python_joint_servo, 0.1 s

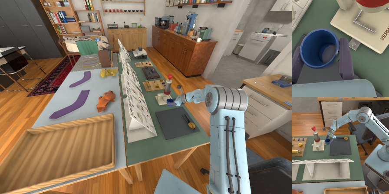R joints -22 49 -6 86 56 72 44, 609 344 879, -5 83 -55, 99 -3 -14, 57. Torso joints 431. Base. Camera 11 228 1425, 64 39 -67, 52 -86 0
arm.servo_j([-0.378, 0.849, -0.101, 1.494, 0.981, 1.252, 0.766])
arm.gripper.move(0.057)
torso.move(0.431)
base.move(0.000, 0.000, 0.000)

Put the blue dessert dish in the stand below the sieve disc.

arm.servo_j([-0.319, 0.937, -0.092, 1.331, 0.986, 1.290, 0.757])
arm.gripper.move(0.047)
